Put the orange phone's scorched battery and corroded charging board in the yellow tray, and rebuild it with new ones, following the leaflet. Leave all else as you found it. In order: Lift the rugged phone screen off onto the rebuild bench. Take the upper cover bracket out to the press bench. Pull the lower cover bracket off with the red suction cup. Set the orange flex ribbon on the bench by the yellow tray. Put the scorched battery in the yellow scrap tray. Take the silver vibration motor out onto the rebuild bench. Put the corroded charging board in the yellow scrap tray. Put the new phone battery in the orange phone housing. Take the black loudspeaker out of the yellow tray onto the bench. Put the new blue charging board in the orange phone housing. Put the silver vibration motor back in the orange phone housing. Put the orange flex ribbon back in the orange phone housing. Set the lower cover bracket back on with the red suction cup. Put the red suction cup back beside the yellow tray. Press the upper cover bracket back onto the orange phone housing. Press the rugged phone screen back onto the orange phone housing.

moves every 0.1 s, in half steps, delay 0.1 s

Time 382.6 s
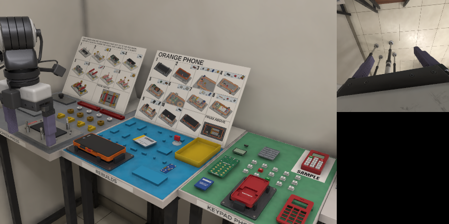C523 R426586412501600500589499454110e378549486

hold
B501498499
B503493497
B506486495
B509479492
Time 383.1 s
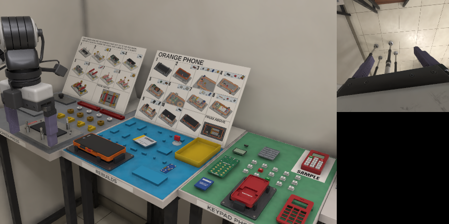C523 R428586412501600500589499454110e379549486

B512473489
B515468486
B516464485
B517460484
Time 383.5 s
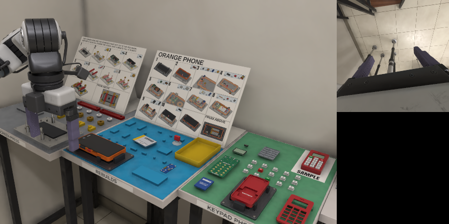C523 R442586407501600500587499451110e395549483

B518458483
B519457482
B519458482
B518459483
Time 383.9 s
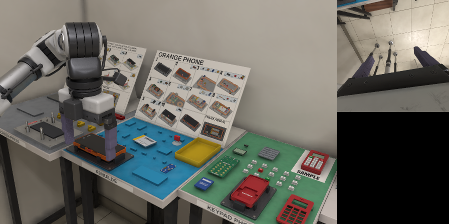C523 R464586399501600500584500446110e419549478

B517462485
B515466486
B513471488
B510477490
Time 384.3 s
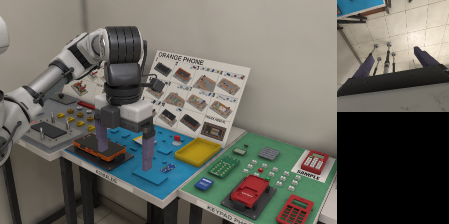C523 R483586392500600500582500443110e442549472

B507484493
B504491496
hold
hold
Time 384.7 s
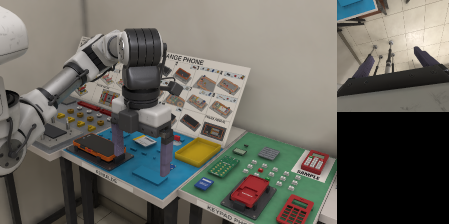C523 R490586388500600500581500441110e453549468

hold
hold
hold
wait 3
R496502491493498504475
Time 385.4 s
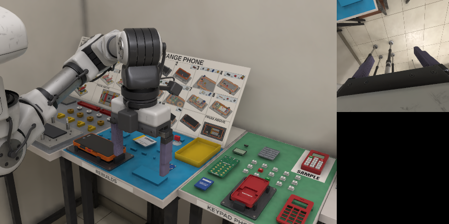C523 R489586388501600500581499441110e453549469

R490502481484496506500
R487500470475492510500
R482496463470490513500
R480492454463486516500
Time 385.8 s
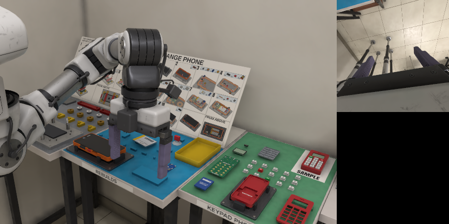C523 R488586385497599490583497444110e453552470

R481486450458484519500
R486476449456482518500
R489468450456480518500
R495462453456478518500
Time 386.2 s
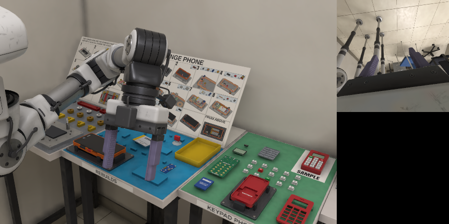C523 R484583375488592462589493455085e454562473

R502460459456476518500
R508454465457474516500
R514450468459474515500
R519446474461472515500
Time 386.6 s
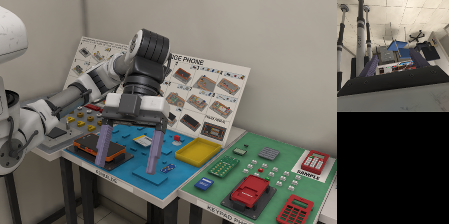C523 R484575366486574434596494473085e452571476

R526444479461470517500
R532444487461470517500
R537444492461470515500
R541442500463468516500
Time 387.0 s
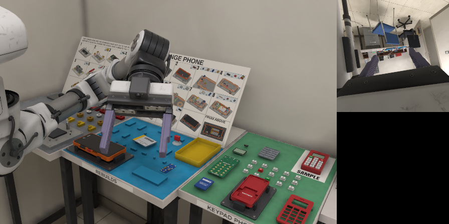C523 R489563362495551414600501494085e449578478

R546442507463468516500
R550444516465466516500
R554448523465466516500
R555450530465464516500
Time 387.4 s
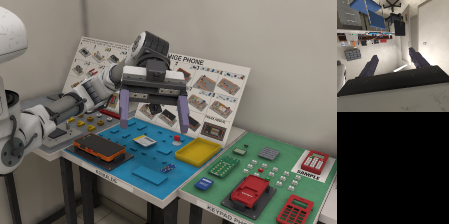C523 R499552363511528405598514515085e445582480

R557454536467464517500
R559458545469464517500
R559462553469464517500
R559468562469464517500
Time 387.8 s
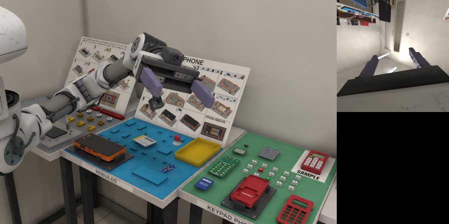C523 R510542371533508406589531534085e437581483

R558472566469462517500
R557478571469462517500
R555484577471462520500
R554490585473462520500
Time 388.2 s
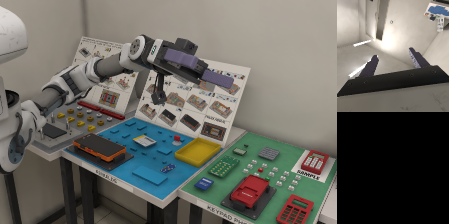C523 R522536384557494418573550547085e425575485

R549496588473462520500
R543504593473462520500
R541510596472460522500
R536516599474460523500
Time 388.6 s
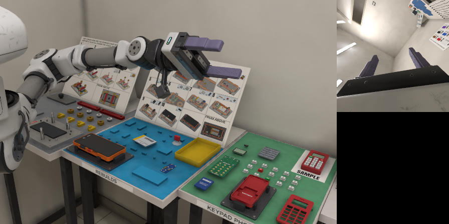C523 R533535402577489438551569551085e411562484

R529522600474462523500
R523530602474462523500
R516536605475462525500
R508542603475462525500
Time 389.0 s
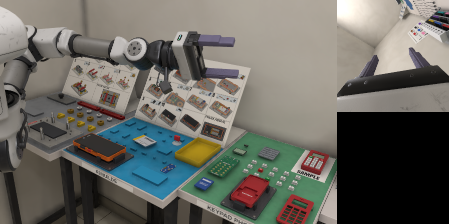C523 R539539423593493463525585546085e400544477

R502546601475462525500e470434454
R494550593477464525500e476462470
R489550588480466524500e479486485
R481556586478466523500e480496491
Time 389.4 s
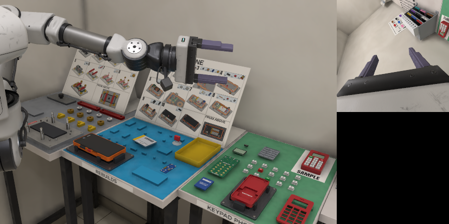C523 R539548444599506488498594533085e393532469

R475562587475466527500e480496491
R465566584475466529500e477496492
R457570582476466529500e479498493
R451574577476466529500e480498491
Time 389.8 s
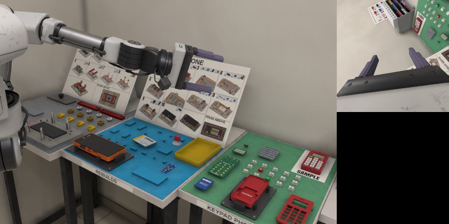C523 R534561462597524510475596514085e389532468

R444576571476466531500e479502493
R438574561474466531500e477516503
R431574555474468533500e473538516
R425574548474470533500e474558524
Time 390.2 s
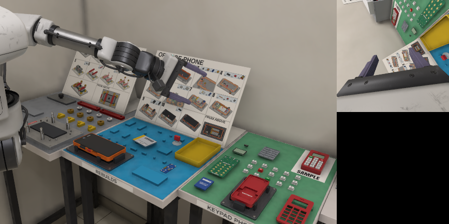C523 R522576477585546526455589489085e384534467

R418574540476470533500e473570528
R412572530476470533500e475576529
R410570523475472535500e476570523
R406566516473472535500e476536505
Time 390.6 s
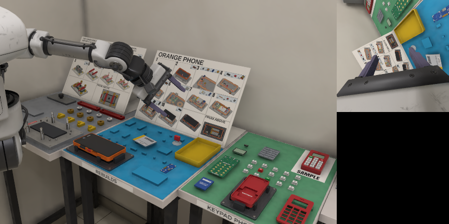C523 R506591486565569531441572463085e377548473

R401562509473474535500e478530499
R397554500473474537500e476522496
R397552492471476536500e473512491
R395544485471476536500e476488482
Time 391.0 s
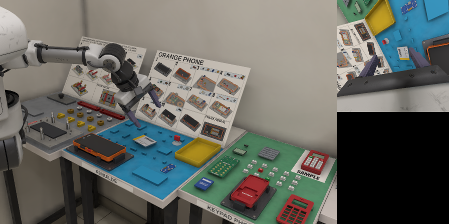C523 R485604488540588526435547440085e372556473

R393538476470478538500
R392530470470480538500
R393526466470482538500e476486480
R424534473479486528500e484494488
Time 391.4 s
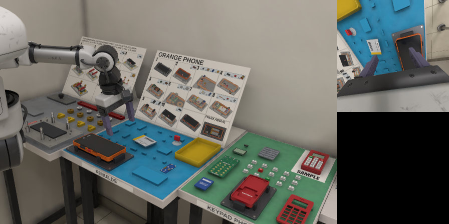C523 R463613483512599509438515423085e366554469

R466548488e496510501
R494552499497498503500e502518509
R501542502e504516509
R500528502e503510505
